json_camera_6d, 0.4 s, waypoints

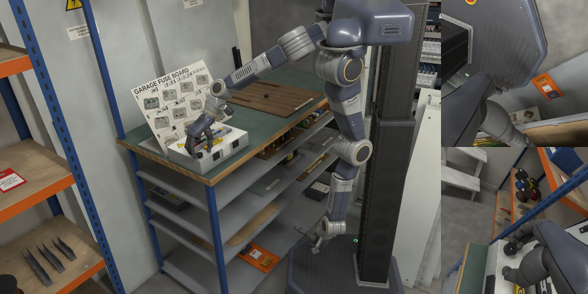R -68 16 1346, 10 86 49, -90 29 -33, 40, tips 15 22 124, 25 78 126, 6 75 126, -10 41 66, -21 39 60. L 344 373 1502, -55 2 84, -58 -73 -36, 96, tips 15 12 123, 21 -106 124, 4 -106 125, -13 -107 122, -28 -104 102. Base. Camera 1616, -10 -86 -50
{"right": {"position": [-0.068, 0.016, 1.346], "rotation": [0.431, 0.408, -0.805, -0.897, 0.294, -0.331], "gripper": 0.040, "thumb": [0.015, 0.022, 0.124], "index": [0.025, 0.078, 0.126], "middle": [0.006, 0.075, 0.126], "ring": [-0.010, 0.041, 0.066], "little": [-0.021, 0.039, 0.060]}, "left": {"position": [0.344, 0.373, 1.502], "rotation": [-0.603, 0.687, -0.406, -0.582, -0.726, -0.365], "gripper": 0.096, "thumb": [0.015, 0.012, 0.123], "index": [0.021, -0.106, 0.124], "middle": [0.004, -0.106, 0.125], "ring": [-0.013, -0.107, 0.122], "little": [-0.028, -0.104, 0.102]}, "base": [0.000, 0.000, 0.000]}

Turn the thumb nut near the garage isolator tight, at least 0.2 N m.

{"right": {"position": [-0.091, 0.026, 1.338], "rotation": [0.426, 0.414, -0.805, -0.899, 0.296, -0.323], "gripper": 0.034, "thumb": [0.015, 0.022, 0.124], "index": [0.024, 0.070, 0.125], "middle": [0.006, 0.071, 0.126], "ring": [-0.010, 0.040, 0.065], "little": [-0.021, 0.039, 0.060]}, "left": {"position": [0.344, 0.372, 1.502], "rotation": [-0.603, 0.686, -0.407, -0.582, -0.727, -0.364], "gripper": 0.096, "thumb": [0.015, 0.012, 0.123], "index": [0.021, -0.106, 0.124], "middle": [0.004, -0.106, 0.125], "ring": [-0.013, -0.107, 0.122], "little": [-0.028, -0.104, 0.102]}, "base": [0.000, 0.000, -0.001]}
